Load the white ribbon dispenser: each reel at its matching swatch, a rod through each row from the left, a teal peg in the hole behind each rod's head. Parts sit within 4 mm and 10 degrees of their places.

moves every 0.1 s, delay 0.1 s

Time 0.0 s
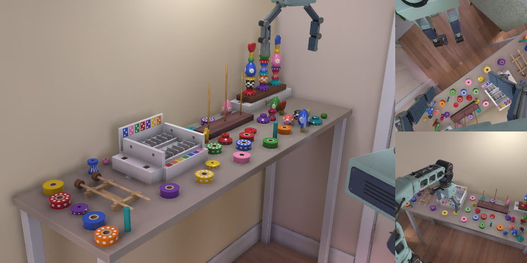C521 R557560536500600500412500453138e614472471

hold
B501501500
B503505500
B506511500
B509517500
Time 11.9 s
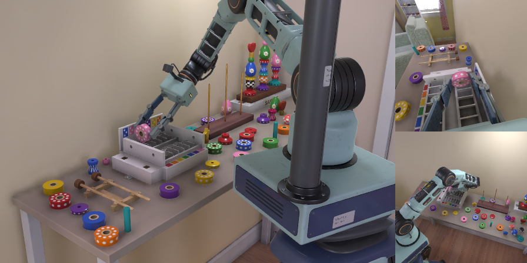C521 R463623568442562447424483563052e531526542

R499505501
R500506500
R499506500
R499505501
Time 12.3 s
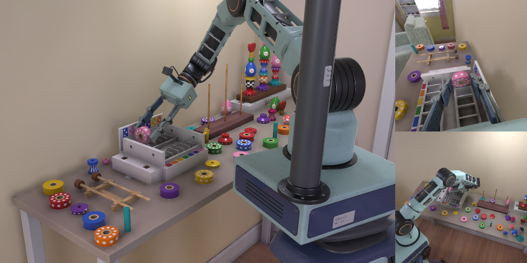C521 R463626569442562447424483563052e531528543

R499505501
R500506501
R500506501
R500506501
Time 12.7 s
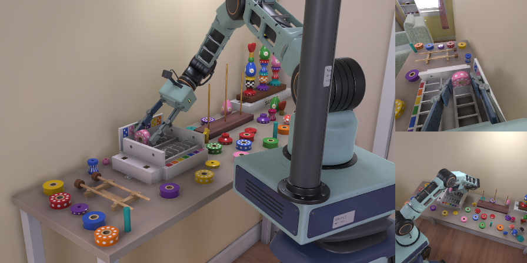C521 R462628569442562447424483563052e531530544

R499506501
R499504501
R500502500
hold
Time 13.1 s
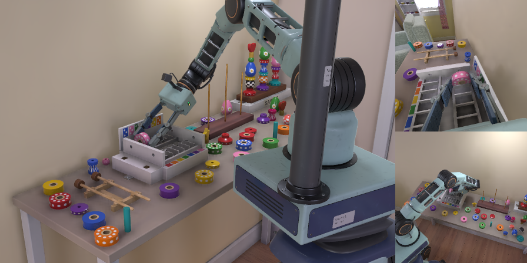C521 R462630569442562447424483563052e530532544

hold
R500499500500500500510
R500498500500500500505
R501493500
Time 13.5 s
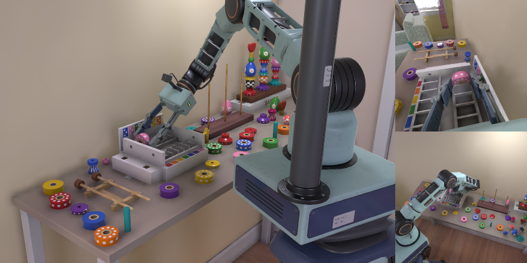C521 R462631569442562447424483563052e530532544

R502487499
R506478497
R512473496
R526477499499500499500e510479493
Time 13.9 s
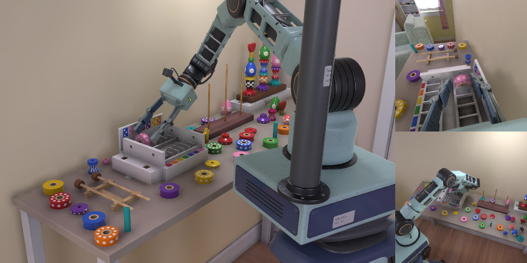C521 R463625568442562447424483563057e532527543

R541486501498500498512e514485497
R549494501497500498500
R550500501497499498500
R551504502497499497500
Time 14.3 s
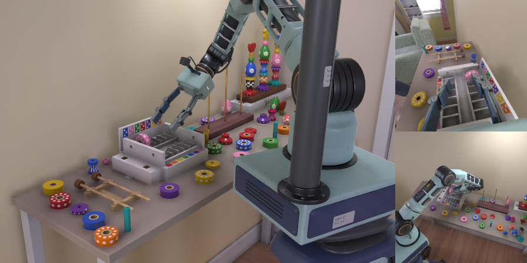C521 R479618569443562446424485564066e538519541

R550505503497500497500
R550505503497500498500
R551506503497499497500
R550508503498499497500
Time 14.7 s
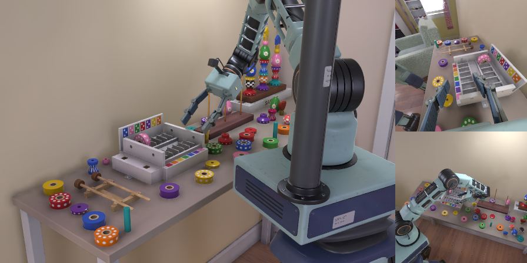C521 R502620570445562444424491564069e547519543

R549511502498499497500
R548515502497500497500
R545520502497500497500
R536525502
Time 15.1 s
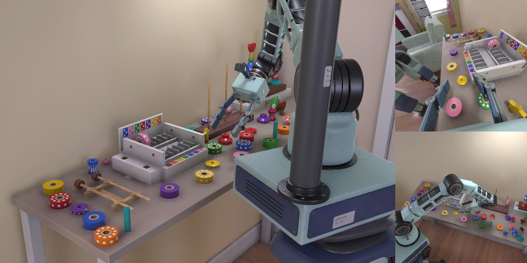C521 R523624572448562441423496564069e556524547

R525526501499499498500
R513520501
R505513500
R501507500
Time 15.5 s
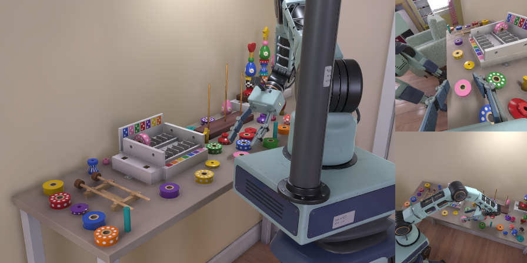C521 R535635573450562439423500564069e560532551

R500504500
hold
hold
hold
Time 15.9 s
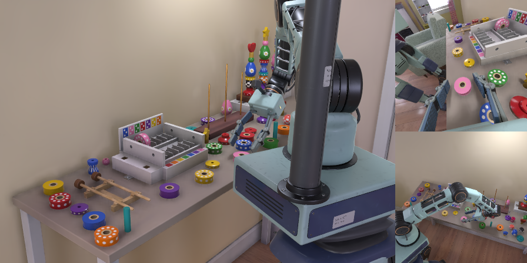C521 R536637573450562440423500563069e561534551

R500500500
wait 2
R501505500
R501511499
R501514499
R500515500
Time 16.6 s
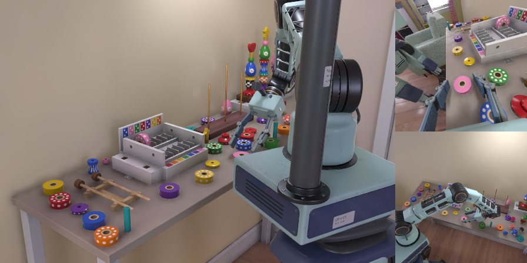C521 R536640573450562440423500563069e561536552

R500512501
R500507500500501500477
R500503500
R500501500
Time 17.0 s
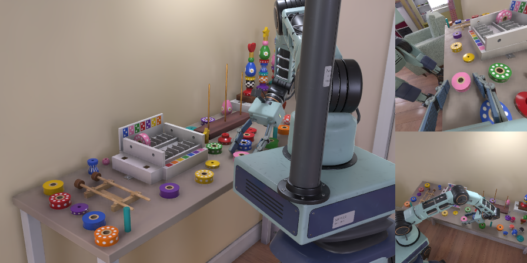C521 R536644573450562440423500564069e561539553

R500501500
hold
hold
hold
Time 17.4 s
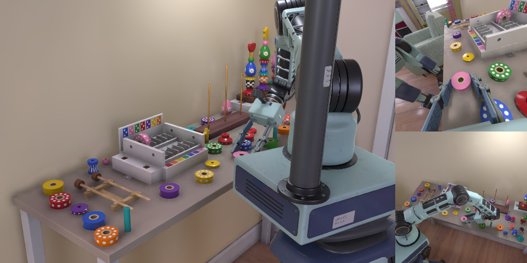C521 R536644573450562440423500564052e561539553

hold
R500493500
R499485500501500499500
R498479499505499495500e486469490
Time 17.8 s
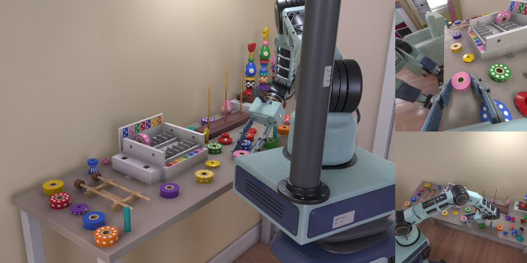C521 R536641573450563440423500564052e561536552

R496477499509499492500
R494476499512500489500
R493478498513500488500
R490478498514499488500
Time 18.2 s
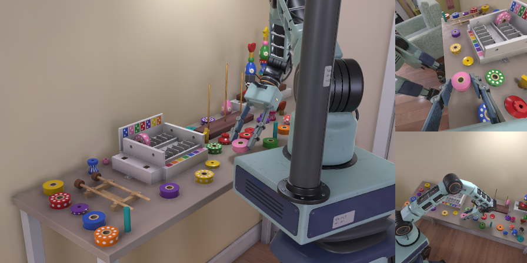C521 R534632572459577451423500564052e554521546

R488480499514500487500
R485482500514500487500
R484483500514500488500
R482485500514500488500
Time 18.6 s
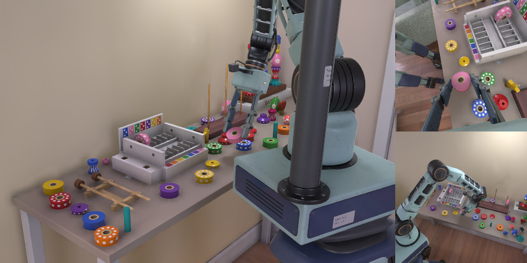C521 R527623572476593472423500564052e542499526

R481487500514500487500
R480489500514499487500
R479490500514499488500
R479492500514500488500
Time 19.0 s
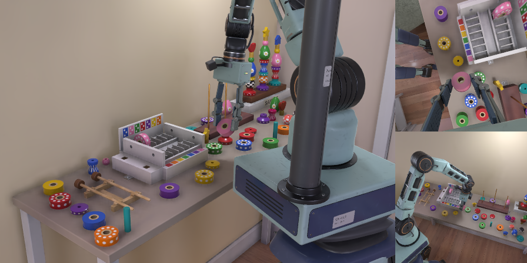C521 R520618571492599491423500564052e534491514

R478494500515500487500
R477495500515500487500
R477495500514500487500
R478496500514500488500
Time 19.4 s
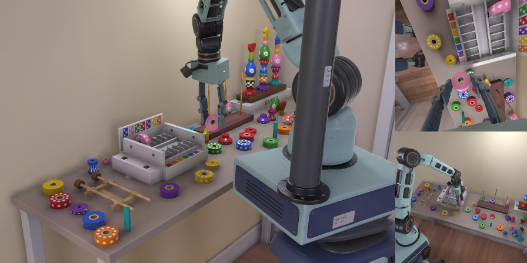C521 R509615571513598516423500564052e519489496

R477497500514500488500
R477498500515500487500
R477499501515500487500
R479501501514500489500
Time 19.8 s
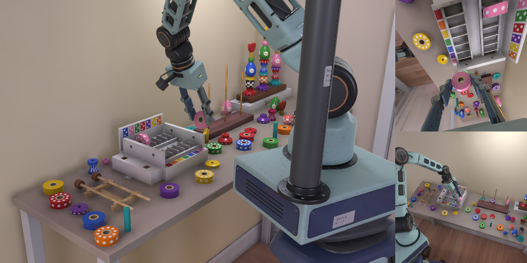C521 R500614571528590534423500563052e506494485

R481502501512500491500
R487505500507500493500
R492507500504500496500
R496505501
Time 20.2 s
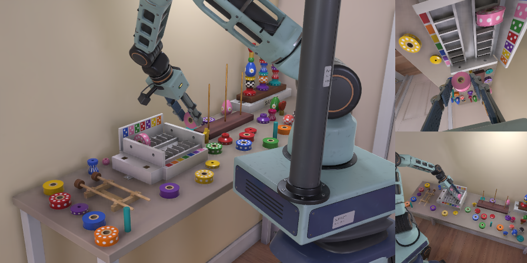C521 R493616571539580547423500564052e492506473

R498502500
R499501500
R500501500500500500500
hold
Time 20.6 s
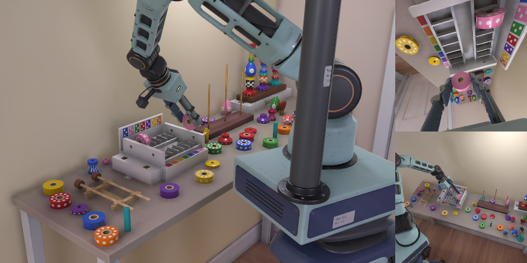C521 R492617571539579548423499563052e490508472

hold
hold
R501504500
R501509499
R501517499
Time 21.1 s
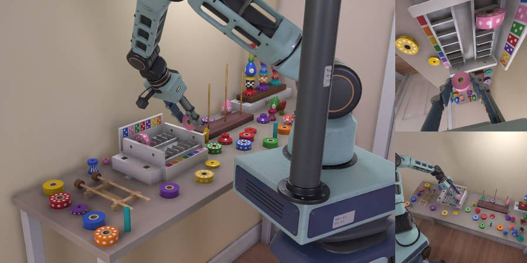C521 R492618571539579548423499564052e489510473

R501524499499500500500
R500524500
R500520500
R500514500
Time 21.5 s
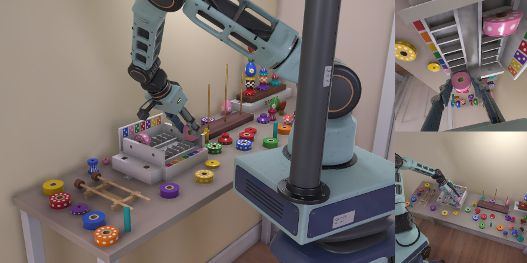C521 R493627571539579547423500564052e486514474

R500509500500500500510
R500503500500500500506
hold
R500500500
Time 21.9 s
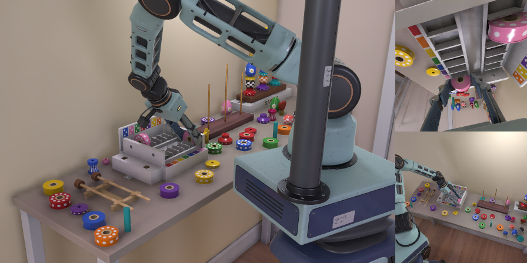C521 R493631571539579547423500564058e485517475

R500499500
R500494500
R500487500
R501479501
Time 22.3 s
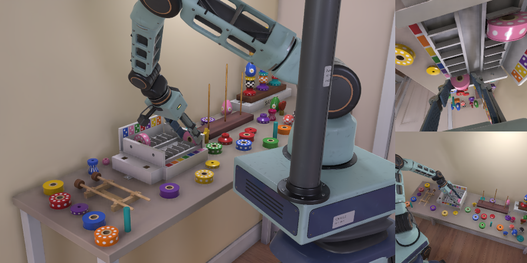C521 R493629571539579547423500564058e485516475

R505475504
R517481512501500499500
R528491521502500499500
R535501528502500499500
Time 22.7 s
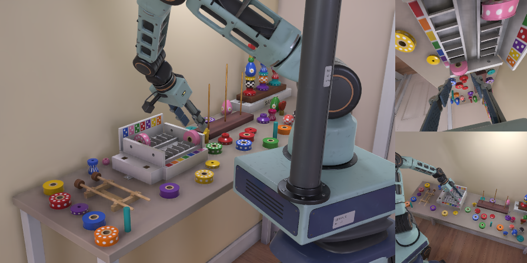C521 R498620575539578548423500563058e489511475

R538506531502500498508
R538509531502500497500
R538510530503500498500
R539511530503500498500
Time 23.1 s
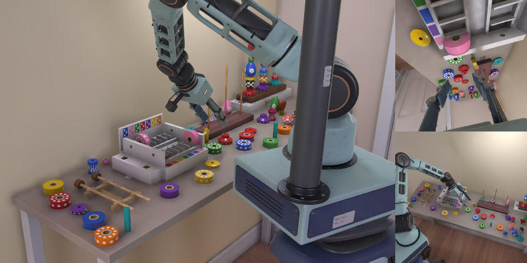C521 R514623589542576550423500564066e489513485

R539511530503500498500
R538512530502500498500
R537513529502500498500
R532516525503500499500
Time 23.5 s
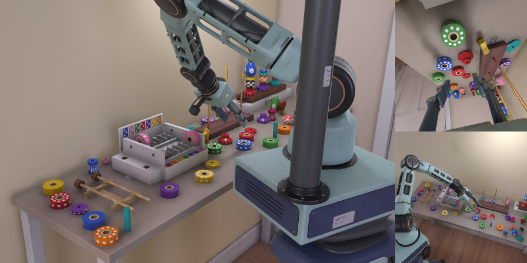C521 R533629604544572553423500564066e490522501

R524517519502500499500
R514515511
R506511505
R502506501501499500500
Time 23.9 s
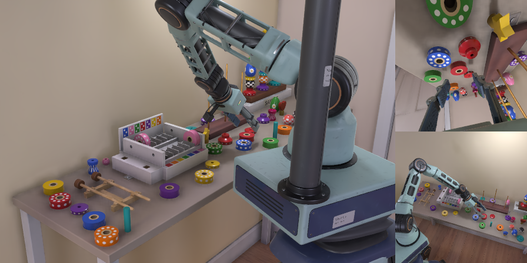C521 R540635610545571554423500564066e491527508

hold
R500500500
hold
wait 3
R500505500
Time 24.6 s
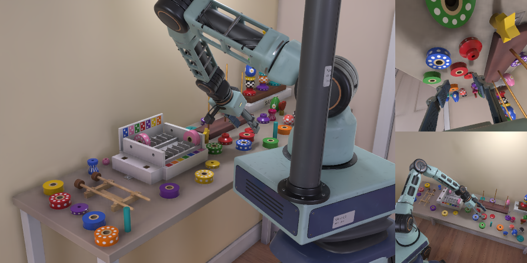C521 R540636610545571555423499564066e490529508

R501511501
R501515501
R500515500
R500511500
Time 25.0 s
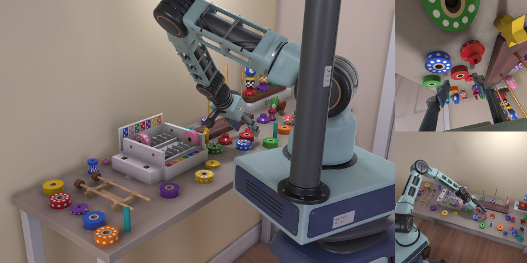C521 R540641610545571555423500564066e489534510

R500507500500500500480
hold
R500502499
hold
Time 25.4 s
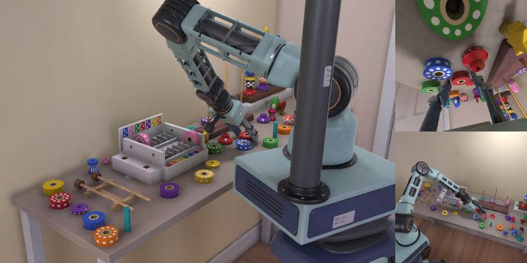C521 R540644610545571555423499564053e489536510

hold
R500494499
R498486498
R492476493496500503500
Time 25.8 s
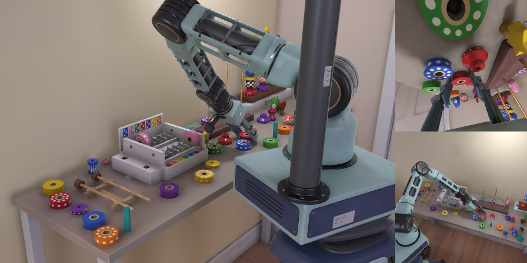C521 R540642610545571555423500564052e489533509

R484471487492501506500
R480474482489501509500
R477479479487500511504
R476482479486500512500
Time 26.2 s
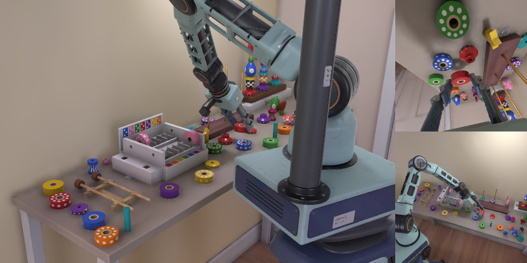C521 R534632605539579547423500564053e498516509

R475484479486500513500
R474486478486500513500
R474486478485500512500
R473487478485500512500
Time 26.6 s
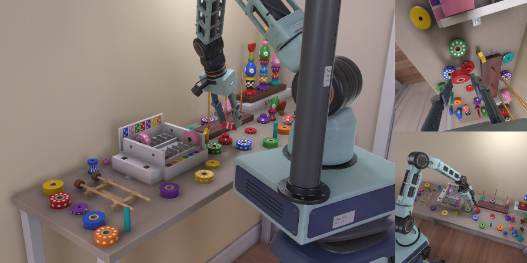C521 R522624593522594527423500564052e519498512

R474488478486500513504
R474488477486500513500
R473488477485500513500
R473489477485500512500
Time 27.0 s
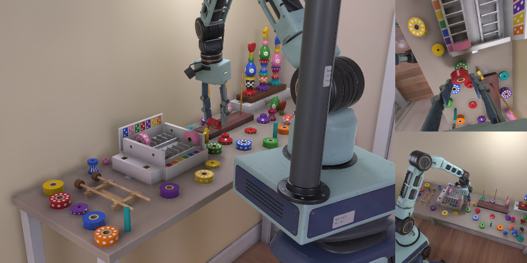C521 R513619585507599509423500564052e527494513

R473489478486500513500
R474490477486500513500
R474490477485500513500
R473492477485500512500
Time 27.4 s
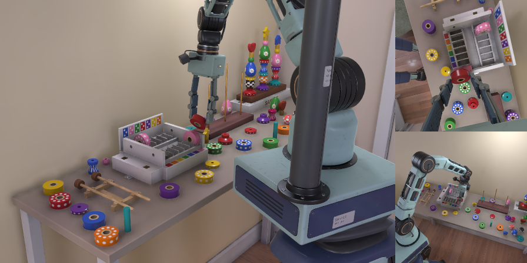C521 R501614574489599488423500564052e533493516

R473493476486500512500
R473494476486500512500
R473496476486500512500
R472499476486501513500
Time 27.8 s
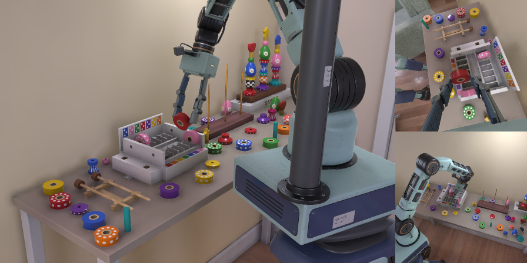C521 R490611564473590467423500563052e536496521

R473503476486501512500
R476509478488500511500
R480514482491500508500
R488514489494500505500
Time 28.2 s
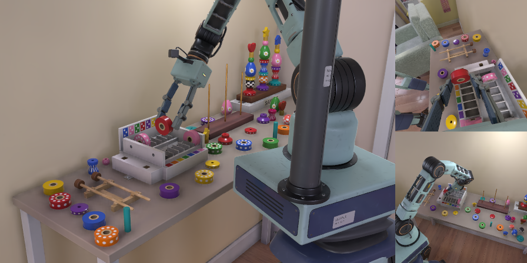C521 R478612553459576450423500564052e537502528

R495511496
R499507499
R500504500
hold
